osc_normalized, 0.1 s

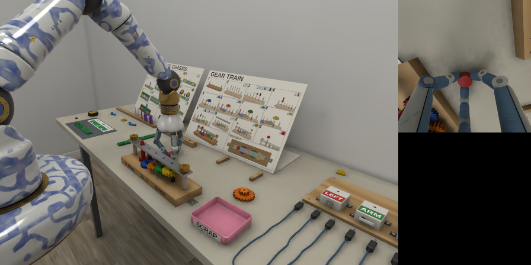R 535 109 16, 0 0 -100, 61 -79 0, 24, tips 0 -20 146, 19 10 146, -17 9 145. Base. Camera 65 -557 415, 62 69 -37, 74 -67 1

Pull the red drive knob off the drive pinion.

[0.000, 0.000, 0.004, 0.000, 0.000, 0.000, 0.60, 0.000, -0.007, 0.001, 0.007, 0.002, 0.001, -0.006, 0.001, 0.000, 0.000, 0.000, 0.000]
